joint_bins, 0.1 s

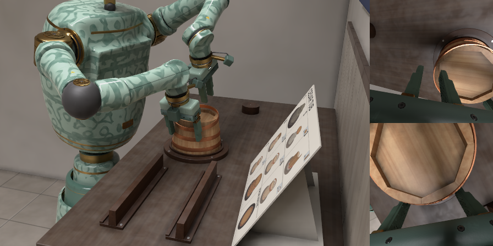R joints 90 36 -85 118 -123 89 145, 425 -59 80, 0 31 -95, 100 0 0, 85. L joints 134 7 -119 102 149 -100 112, 427 69 168, -1 35 -94, 1 -94 -35, 30. Torso joints 261. Base. Camera 1056 -1100 586, -48 80 -36, 85 52 2

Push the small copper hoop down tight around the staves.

128 128 128 128 128 128 128 196 128 128 128 128 127 128 128 70 128 128 128 128
